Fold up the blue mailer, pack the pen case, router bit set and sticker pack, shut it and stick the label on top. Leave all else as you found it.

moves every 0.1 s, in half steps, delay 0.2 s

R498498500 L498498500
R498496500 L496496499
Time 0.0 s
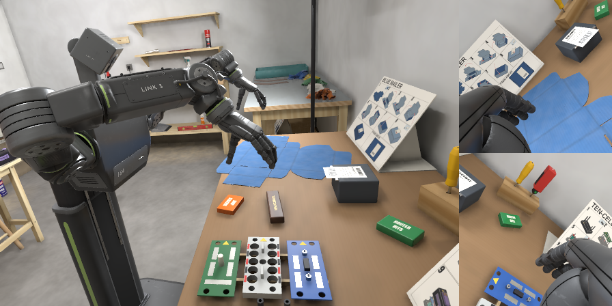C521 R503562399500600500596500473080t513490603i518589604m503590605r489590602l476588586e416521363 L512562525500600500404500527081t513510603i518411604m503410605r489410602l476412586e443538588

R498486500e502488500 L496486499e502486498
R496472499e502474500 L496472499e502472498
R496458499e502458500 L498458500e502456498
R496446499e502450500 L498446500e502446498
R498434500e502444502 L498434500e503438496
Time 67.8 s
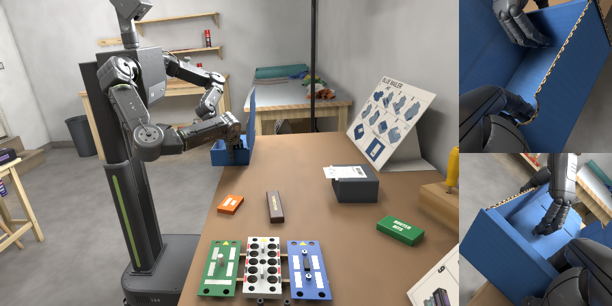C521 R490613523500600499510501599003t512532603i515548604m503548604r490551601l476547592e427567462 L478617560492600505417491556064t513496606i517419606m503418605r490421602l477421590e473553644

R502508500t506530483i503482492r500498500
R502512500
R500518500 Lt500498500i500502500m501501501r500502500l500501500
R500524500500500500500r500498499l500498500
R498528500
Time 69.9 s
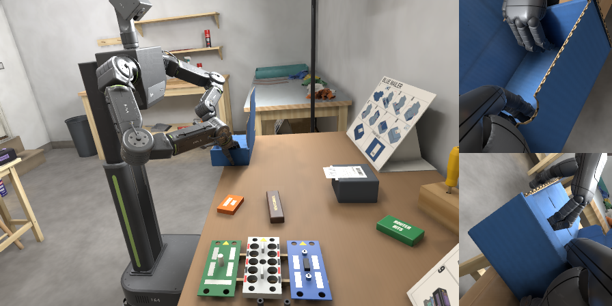C521 R490617523527596496510502599003t513532603i514547604m503547603r490548600l476546592e420569460 L477617560492600506417490555063t513494606i517419606m503418604r490423602l477422590e473553644

R494524501494500460500
R494526499494498460500
R494528499495498468500
hold
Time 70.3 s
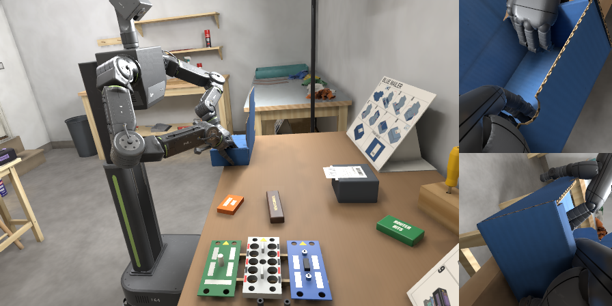C521 R489617524548587491512503599003t514531603i515546604m503547604r490548600l477545592e412570458 L477616560492600506417490556064t513495606i517419606m503418604r490423602l477422590e473553644

Lt499496500i500505501m501504502
Lt499495500
Lt499494500i500506501m501505502
R499532496500496488500 Lt499498499i501504500m501504501
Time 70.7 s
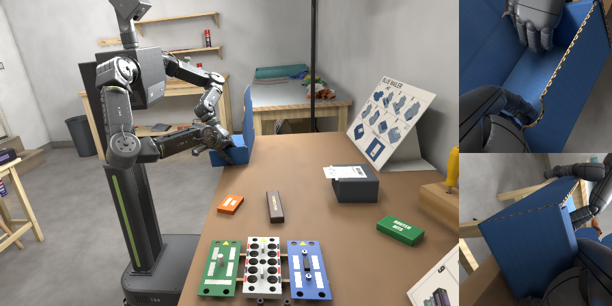C521 R489616524554584489513505599003t513530603i515546604m503546604r490547600l477545592e409571458 L477617560493600505417491555064t514495606i517418606m503417604r490423602l477422590e473553644

R499532496499496482500 Lt499501499i501503500m501503501
R497532496498496476500 Lt499504500i501502500
R497532496498496476500 Lt499504500
Lt499503500i501501500m501502502
hold
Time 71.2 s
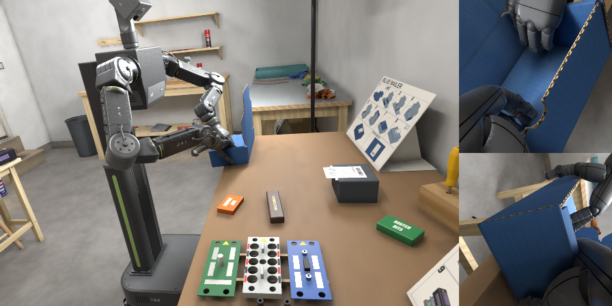C521 R489616524556582488513505599003t513530603i515546604m503546604r490547600l477545592e408571458 L477617560493600506417491555065t514496605i517418605m503417603r490423602l477422590e473553644

Lt498500500
Lm501502502
Lt499500500i501501501
hold
hold
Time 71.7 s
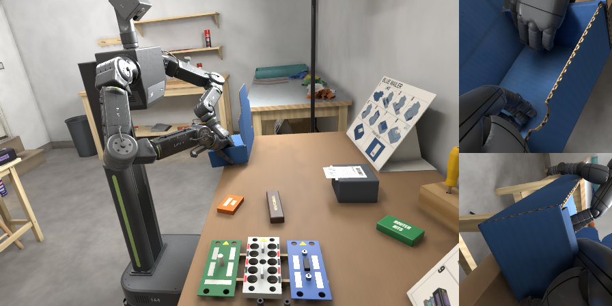C521 R488616524559580488514505599003t513530603i515546604m503546604r490547600l477545592e406572458 L477616560494600506417491555071t514501604i517418605m503416603r490423602l477422590e473553644

hold
R501532496500496484500
R501532496499494482500
hold
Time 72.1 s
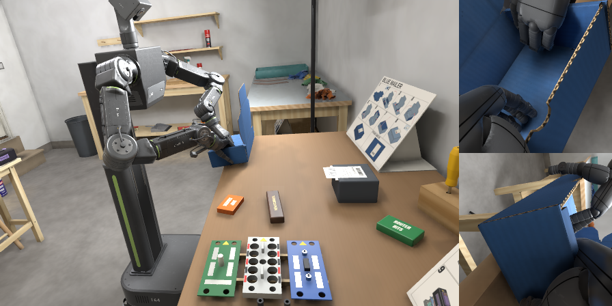C521 R488616524560579488514505599003t513530603i515546604m503546604r490547600l477545592e406572458 L477616560493600506417491555072t514502604i517418605m503416603r490423602l477422590e473553644

hold
R503534495500496488500
hold
hold
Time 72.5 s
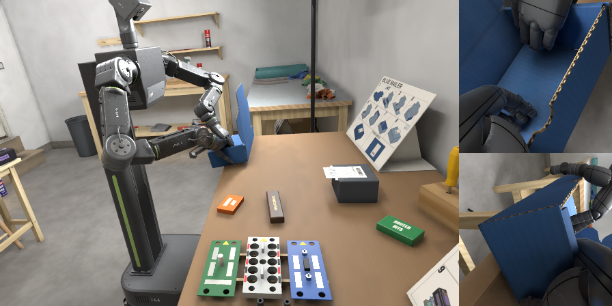C521 R488615524562577488513505599003t513530603i515546604m503546604r490547600l477545592e405572458 L477616560494600506417491555073t514502604i517417605m503416603r490423602l477422590e473553644

hold
hold
R503532495500496486500
R503532495499496482500
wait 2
